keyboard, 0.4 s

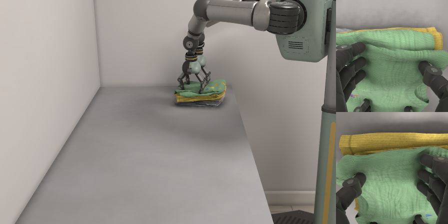R 133 680 2378, -1 100 -6, 97 0 -24, 75, tips 0 -48 145, 23 47 147, 0 45 147, -23 45 147. L 100 676 2250, 2 100 6, -97 0 25, 76, tips 0 48 145, 23 -45 147, 0 -45 147, -23 -47 146. Base. Camera 763, -1 33 94, 100 3 0

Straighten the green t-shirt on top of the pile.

R> a5 r1 w3 z4 thumb 0 2 0 L> a4 f1 w2 thumb 0 -4 0 ring 0 2 0
